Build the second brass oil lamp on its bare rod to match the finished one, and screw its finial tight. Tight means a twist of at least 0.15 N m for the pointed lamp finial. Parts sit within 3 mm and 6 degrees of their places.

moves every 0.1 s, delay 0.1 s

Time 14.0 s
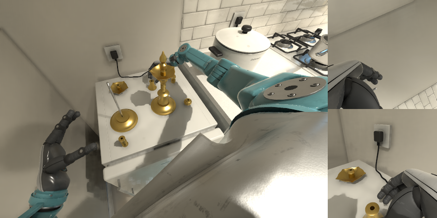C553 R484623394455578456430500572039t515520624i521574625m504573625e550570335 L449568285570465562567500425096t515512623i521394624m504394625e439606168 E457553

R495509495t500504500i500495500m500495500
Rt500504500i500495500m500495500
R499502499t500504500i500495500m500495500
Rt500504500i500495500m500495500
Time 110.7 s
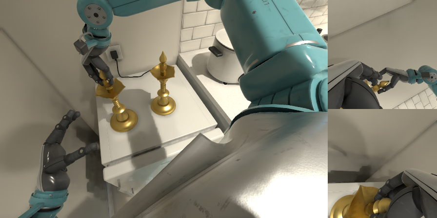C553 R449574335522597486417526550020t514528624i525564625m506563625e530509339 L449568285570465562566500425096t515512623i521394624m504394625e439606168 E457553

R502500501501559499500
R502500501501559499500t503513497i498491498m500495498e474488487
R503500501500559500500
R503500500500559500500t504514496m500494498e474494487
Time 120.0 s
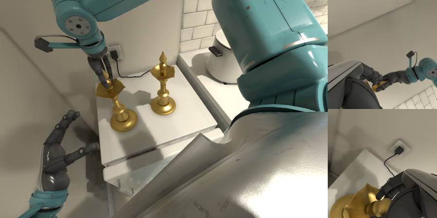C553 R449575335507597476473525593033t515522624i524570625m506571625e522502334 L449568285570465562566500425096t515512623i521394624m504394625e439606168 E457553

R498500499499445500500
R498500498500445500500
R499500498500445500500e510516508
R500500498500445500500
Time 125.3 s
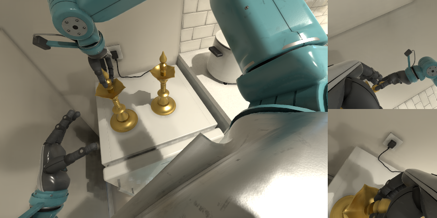C553 R449575335498597475504525597021t516528624i524562626m507564625e519501333 L449568285570465562567500425096t515512623i521394624m504394625e439606168 E457553

R503500499499537500500
R503500499500537500500
R502500499500536500500e486500493
R502500498499536500500
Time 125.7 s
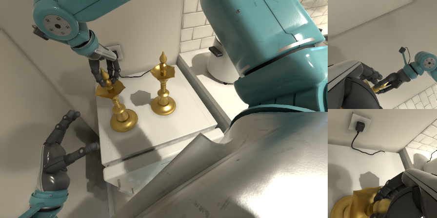C553 R450575335485597479553525581021t514528624i524562626m507565625e513501330 L449568285570465562567500425096t515512623i521394624m504394625e439606168 E457553

R502500498499534500500
R502500499499522499500
Rt508516496
hold
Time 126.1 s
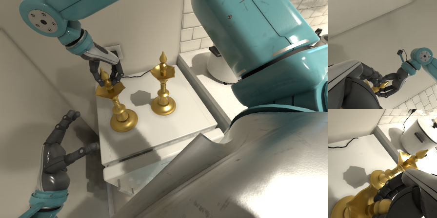C553 R450575335478597488583525551020t510528624i525561626m507565625e508502328 L449568285570465562567500425096t515512623i521394624m504394625e439606168 E457553

Rt510516496
Rt508512497i498494498m499494498
Rt502504499i499498499m500498499
R501500499499499501500t499500500i500501500m500501500
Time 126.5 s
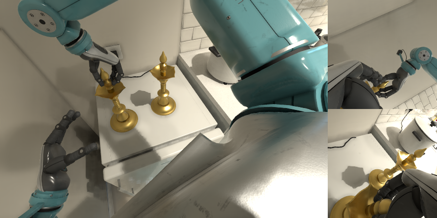C553 R450575335478597488583525550020t511528624i525561626m507565625e508502328 L449568285570465562567500425096t515512623i521394624m504394625e439606168 E457553

R501500499500496501500t500499500i500501500m500502500
R501500499502490501500t500499500i500502500m500502500
R501500499507476502500t500498500i500502500m500503500e509490499
R500500499511463503500t501495500i500507500m500505500
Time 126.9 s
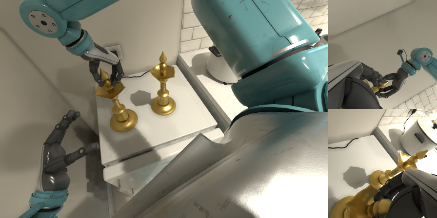C553 R450575335478597488580525555025t511526624i525564626m506567625e508501328 L449568285570465562566500425096t515512623i521394624m504394625e439606168 E457553

R500499499512457505500t503495500i499509500
R500499500511456507500t504497500i499506500
R501500500509456509500t503500500
R501500500508457511500e546510520
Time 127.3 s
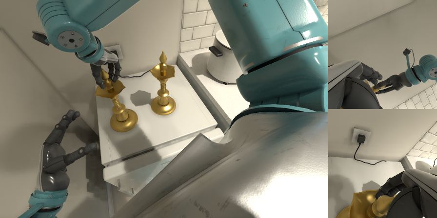C553 R450575335478597491533516593036t513521624i524572626m506571625e518497330 L449568285570465562566500425096t515512623i521394624m504394625e439606168 E457553

R502501501506457512500
R501501501504457513500
R501501502502457513500e558535517
R501501503500459513500
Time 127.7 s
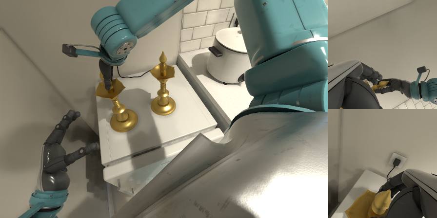C553 R450575335470594484469506595035t514522624i524572626m506571625e538504338 L449568285570465562566500425096t515512623i521394624m504394625e439606168 E457553

R501501504500474509500
hold
hold
R499500500
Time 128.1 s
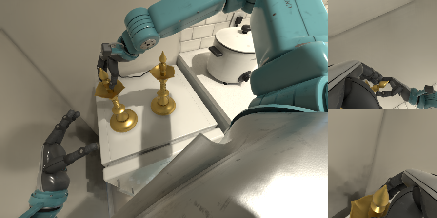C553 R450575335467590472435499576035t514522624i524572626m506572625e552512340 L449568285570465562566500425096t515512623i521394624m504394625e439606168 E457553

Rt501503500i500496500m500497500
Rt501505500i500494500m500495500
R500500500i500494500
Rt500504500i500494500m500495500
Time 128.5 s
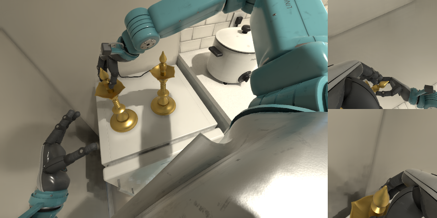C553 R450575335467590472435500576030t515524624i524569626m506569625e552512341 L449568285570465562566500425096t515512623i521394624m504394625e439606168 E457553

Rt500504500i500494499m500495500
Ri500498499m500495500
Rt500503499i499496499m500498499
Rt501513496i498492497m500495497
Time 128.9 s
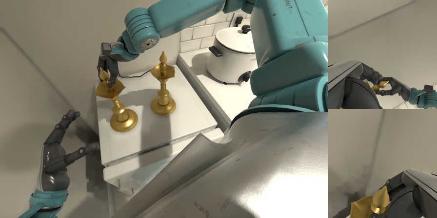C553 R450575335467590472435500576021t515528624i524564626m507565625e552512341 L449568285570465562567500425096t515512623i521394624m504394625e439606168 E457553

Rt501518494i498489497m499492496
Rt501517495
R501500500500501500500i498489497
R501500500500507500500
R501500499500514500500t502517495i498488497m500492497
R502500498500523500500t502518494i498488496m500491497
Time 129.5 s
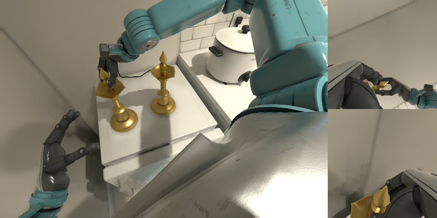C553 R450575335465590474440500580019t514529624i524564626m506564624e552513341 L449568285570465562566500425096t515512623i521394624m504394625e439606168 E457553

R502500498500530500500t503516496i498489497m500493498e477494500
R501500497500536500500t505518495i497488496m500491497
R501500497500541500500t506520494i497487496m500489496e452489495
R500500497500543500500t508522493i497485495m500489495
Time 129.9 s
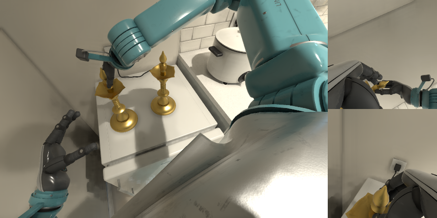C553 R450575335457590492482500598018t510531623i524564626m506564625e542511341 L449568285570465562567500425096t515512623i521394624m504394625e439606168 E457553

R499501497500541500500t511521493e446492488
R500501498500526500500m499487494
R500500499501510500500t515521493
hold
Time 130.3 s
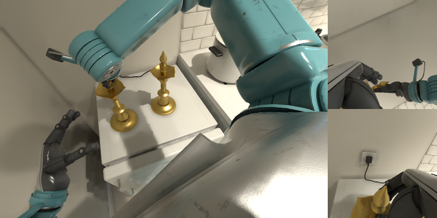C553 R450574335458590512527500596017t507532622i525563626m507565626e523508337 L449568285570465562567500425096t515512623i521394624m504394625e439606169 E457553

hold
Rt512516495i497489496m499489495
R500500501500500500500t504505499i499496499m499496499
Rt500499500i500501500m500501500
Rt500499500
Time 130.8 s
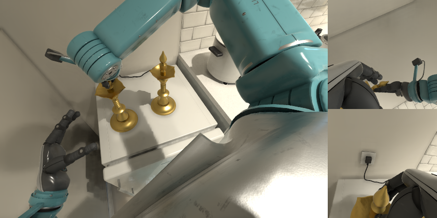C553 R450574334458590512526500596017t507532622i525563626m507565626e523508337 L449568285570465562567500425096t515512623i521394624m504394625e439606168 E457553

Rt501498500i500502500m500502500
R500499500500501500500t501498500i500502500m500503500
R500492500t503494501i500507500m500505500
R500482500500502500500t506486501i499513499m500510499
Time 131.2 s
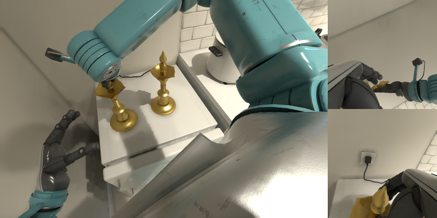C553 R450574335458590512527500596024t506529622i525566626m507568626e523508337 L449568285570465562567500425096t515512623i521394624m504394625e439606168 E457553

R502471498t507482501i499515499m500514499
R506464495499503500500t505481501i499516499m499516500
R516465490494503497500t503487501i499513500m499513500e516480494
R525471485489504494500
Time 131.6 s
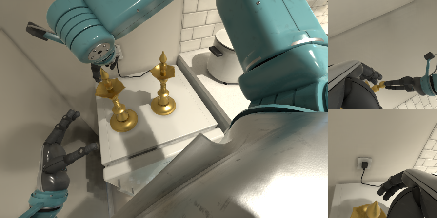C553 R452561333459590512531501595060t514509624i524584625m507584625e525503336 L449568285570465562566500425096t515512623i521394624m504394625e439606168 E457553

R533480479487503493500t501497500m500503500
R538489476486502493500
R538495476489501495500
R534498479494501496500
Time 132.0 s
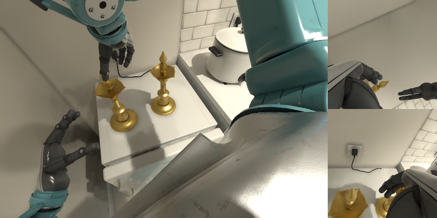C553 R467554324467594497535516592070t515505624i524590626m506589625e535498335 L449568285570465562566500425096t515512623i521394624m504394625e439606168 E457553

R526500483497501498500
R517500488
R508501494499500499500e505496498
hold
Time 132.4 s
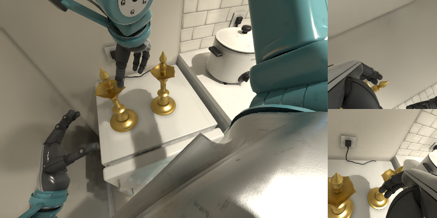C553 R476554317468595493536518591070t515505624i524590626m506589625e542497335 L449568285570465562566500425096t515512623i521394624m504394625e439606168 E457553

hold
hold
hold
hold
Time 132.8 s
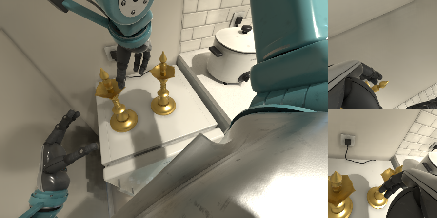C553 R477554317469595493536519591070t515505624i524590626m506589625e543496334 L449568285570465562566500425096t515512623i521394624m504394625e439606168 E457553

hold
hold
hold
hold
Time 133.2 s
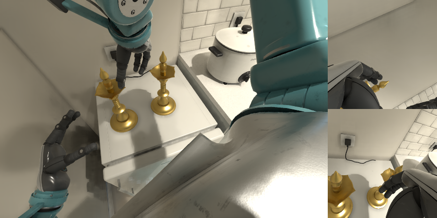C553 R477554317469595493536519591070t515505624i524590626m506589625e543496334 L449568285570465562567500425096t515512623i521394624m504394625e439606168 E457553

hold
hold
hold
hold
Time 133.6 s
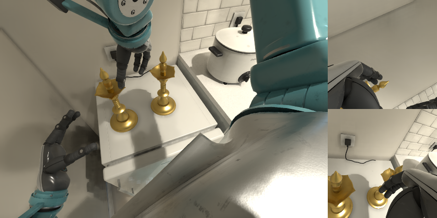C553 R477554317469595493536519591070t515505624i524590626m506589625e543496334 L449568285570465562567500425096t515512623i521394624m504394625e439606168 E457553

done
